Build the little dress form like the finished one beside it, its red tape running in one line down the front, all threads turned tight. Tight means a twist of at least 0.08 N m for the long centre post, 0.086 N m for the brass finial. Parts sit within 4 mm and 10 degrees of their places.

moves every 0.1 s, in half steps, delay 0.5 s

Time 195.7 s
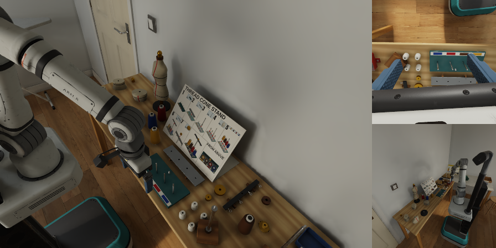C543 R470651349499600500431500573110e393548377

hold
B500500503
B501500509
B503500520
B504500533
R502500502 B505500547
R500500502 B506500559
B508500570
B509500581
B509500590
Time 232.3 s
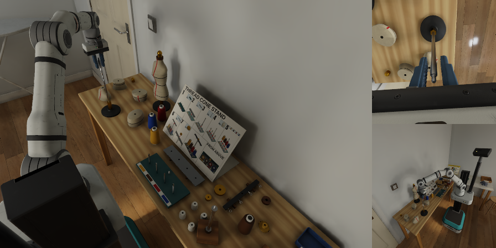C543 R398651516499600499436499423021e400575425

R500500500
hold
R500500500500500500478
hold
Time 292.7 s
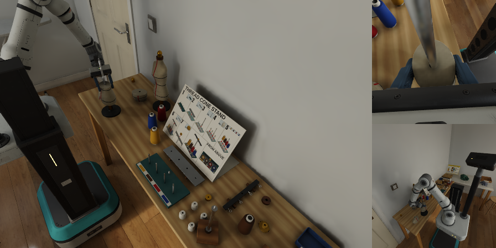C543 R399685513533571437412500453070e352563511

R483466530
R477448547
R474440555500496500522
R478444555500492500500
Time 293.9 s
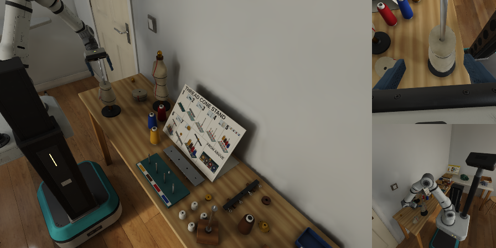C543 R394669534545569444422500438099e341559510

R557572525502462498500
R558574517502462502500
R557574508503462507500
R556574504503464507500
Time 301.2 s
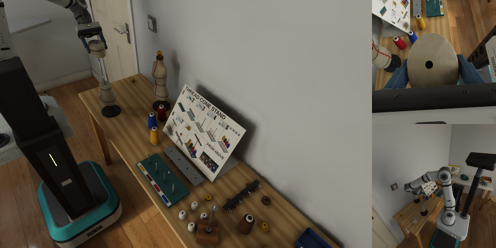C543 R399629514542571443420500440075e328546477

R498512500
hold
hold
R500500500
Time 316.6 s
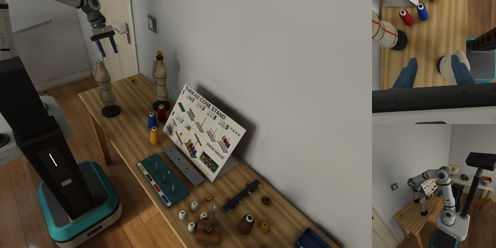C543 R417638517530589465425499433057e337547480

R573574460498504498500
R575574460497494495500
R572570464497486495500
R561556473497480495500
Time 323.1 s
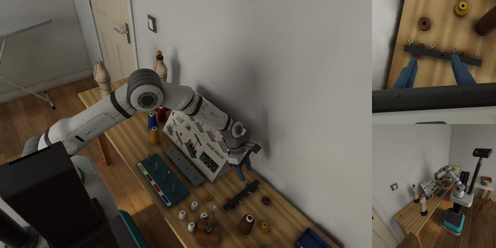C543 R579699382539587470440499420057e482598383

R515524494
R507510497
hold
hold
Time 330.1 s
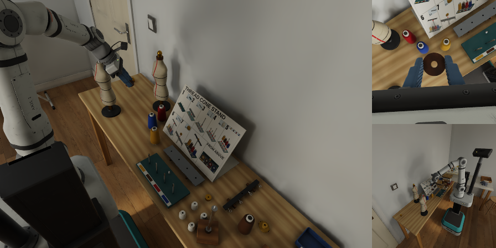C543 R442638467549587508516500401035e398546382

R413488566500520502500
R417490567500526500500
R423494568500532500500
R430494563500536502500
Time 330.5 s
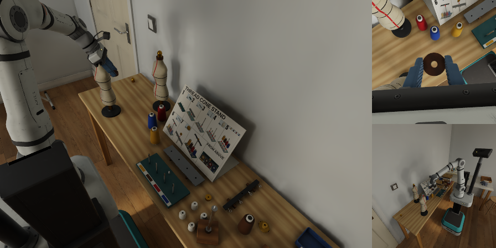C543 R423635481550586506513500401035e394549393

R442496554500538500500
R451496545500536500500
R464498537500532500500
R476500529500528500500
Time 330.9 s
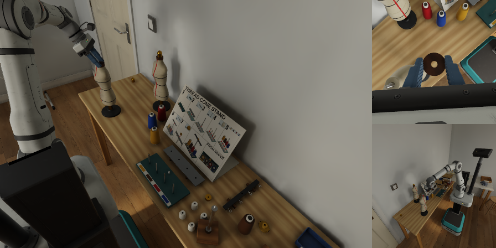C543 R405633496550587498495500400035e387556411

R485500518500520500500
R493500509500512500500
R497498504
hold
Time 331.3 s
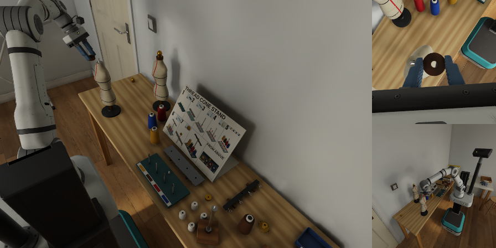C543 R392632507547587484468500405035e382568427

R500500500
hold
hold
hold
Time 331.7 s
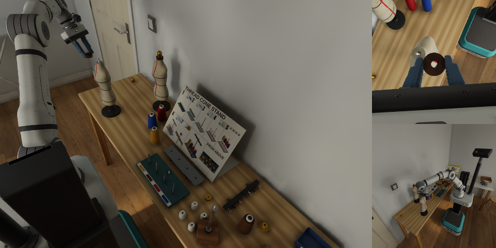C543 R389632510545587478456500410035e381573432

hold
R502500498
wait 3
R511500506
R523502511
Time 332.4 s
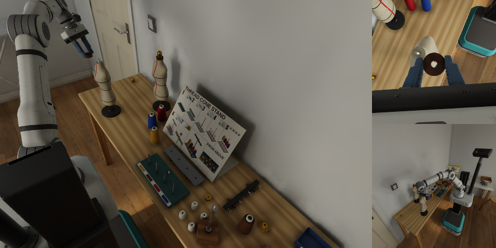C543 R389632510545587478456500410035e381573432

R536504517
R542504520
R534510517
R523516511
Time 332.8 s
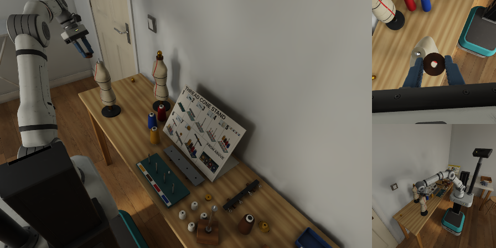C543 R390632511545587478456500410035e381573432

R511520508
R504524503
R500526500
R500526498
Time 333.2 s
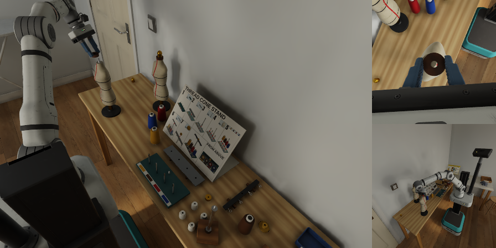C543 R398634515545587478456500410035e384575435

R500522500
R500518500
R500512500
hold
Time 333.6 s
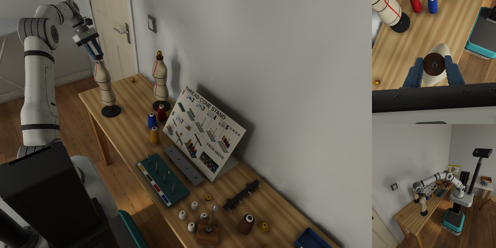C543 R399639516545587478456500410035e385576436

hold
R500500500500500502520
hold
hold
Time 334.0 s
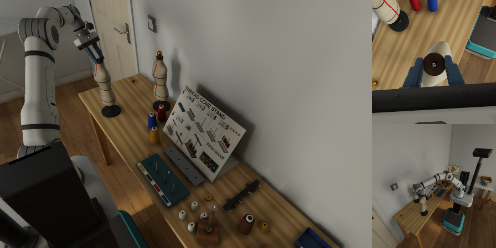C543 R399643516545587478456500410035e385577437

hold
R500498500
R496488501
R487474504
R478460509
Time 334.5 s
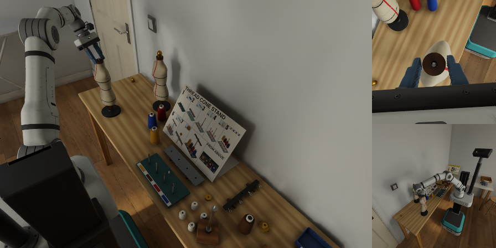C543 R399643516544587478456500410052e385577437

R476454513
R480462509
R489476504
R496488501
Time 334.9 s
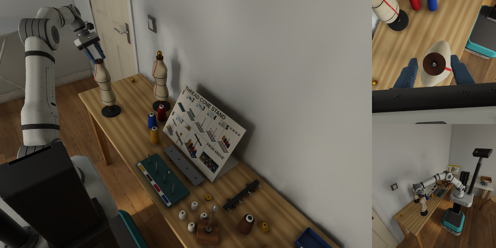C543 R399641516544587478456500410055e384577437

hold
hold
R500500500
hold
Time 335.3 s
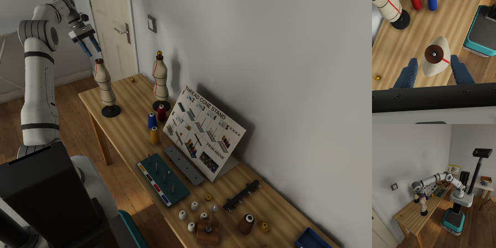C543 R394633518544587478456500410055e382579439

B502500500
B507500500
B512500500
B517500500
B522500500
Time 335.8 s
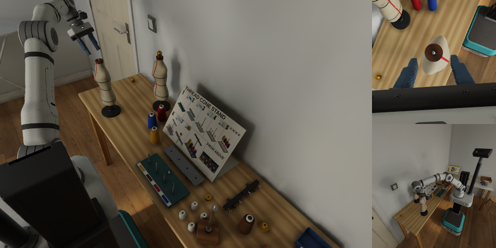C543 R394632518544587478456500410055e382580439

B526500500
B530500500
B534500500
B538500500
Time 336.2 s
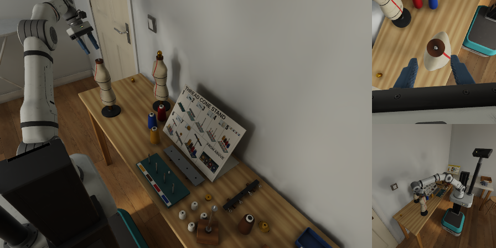C543 R391632522544587478456500410055e379580443

B541500500
B544500500
B546500500
B547500500
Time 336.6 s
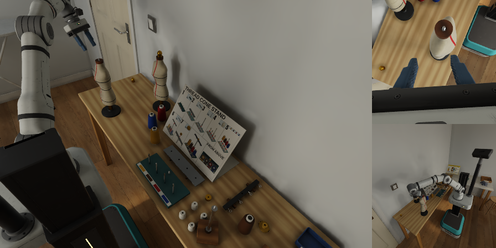C543 R383632532544587478456500410055e371580453

B548500500
B549500500
B549500500
B548500500
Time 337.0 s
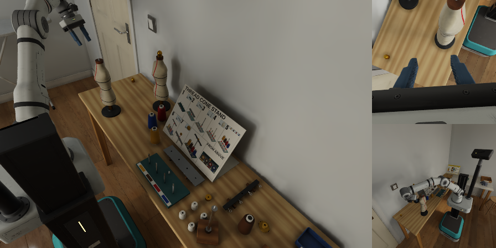C543 R372632547544587478456500410055e360580468

B547500500
B546500500
B544500500
B541500500
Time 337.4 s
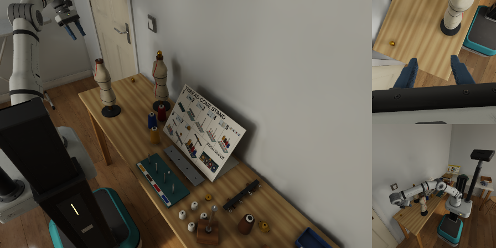C543 R359632564544587478456500410055e347580485

B538500500
B535500500
B531500500
B527500500
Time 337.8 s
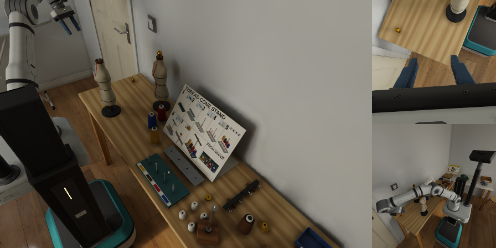C543 R347632580544587478456500410055e335580500

B522500500
B517500500
B512500500
B508500500
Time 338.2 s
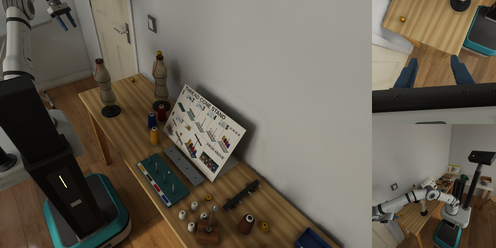C543 R338632592544587478456500410055e326580512

hold
hold
hold
R504504501501498504490
